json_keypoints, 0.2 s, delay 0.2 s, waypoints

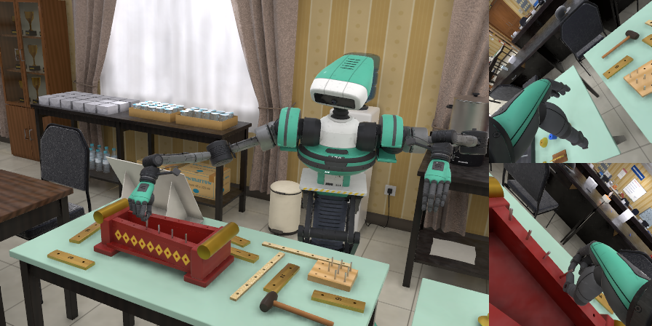R 520 -654 164, 7 1 -100, 100 -1 7, 0, tips 18 37 106, 19 53 108, 6 45 64, -10 42 57, -22 41 53. L 437 300 320, 0 0 -100, -97 24 0, 96, tips 15 12 123, 21 -106 124, 4 -106 125, -13 -107 122, -28 -104 102. Base. Camera 1902 -36 867, -94 -18 -30, -20 98 4
{"right": {"points": [511.8, -655.8, 283.3, 510.5, -654.1, 162.9, 530.5, -654.3, 164.4], "thumb": [17.6, 36.8, 106.0], "index": [19.5, 53.2, 107.6], "middle": [6.3, 44.7, 64.0], "ring": [-9.9, 42.4, 57.4], "little": [-21.7, 41.0, 52.5]}, "left": {"points": [437.4, 299.9, 440.3, 380.7, 314.6, 320.5, 493.2, 286.2, 320.0], "thumb": [15.1, 12.0, 123.1], "index": [21.1, -105.7, 124.2], "middle": [4.0, -106.2, 125.3], "ring": [-12.5, -106.9, 121.5], "little": [-28.1, -104.4, 102.2]}, "base": [0.0, 0.0, 0.000]}

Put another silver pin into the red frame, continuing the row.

{"right": {"points": [512.9, -656.1, 280.0, 511.6, -654.4, 159.6, 531.5, -654.7, 161.0], "thumb": [18.2, 40.3, 104.7], "index": [19.2, 50.9, 106.8], "ring": [-10.0, 42.6, 57.1], "little": [-21.4, 41.1, 52.5]}, "left": {"points": [437.3, 301.1, 440.8, 380.4, 314.8, 321.0, 492.9, 286.5, 320.5]}, "base": [0.1, 0.1, 0.000]}
